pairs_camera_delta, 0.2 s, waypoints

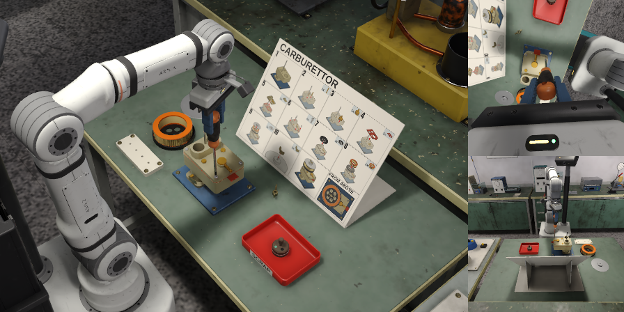R -45 -74 1443, 0 69 73, -54 61 -58, 32. Base. Camera 1292, 0 -68 -73

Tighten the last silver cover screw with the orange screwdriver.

position x=+0 y=+1 z=-1 rotation rx=+0.4 ry=-21.1 rz=-22.7 grip=-32 | base forward=+0 left=+0 turn_left=+0.0
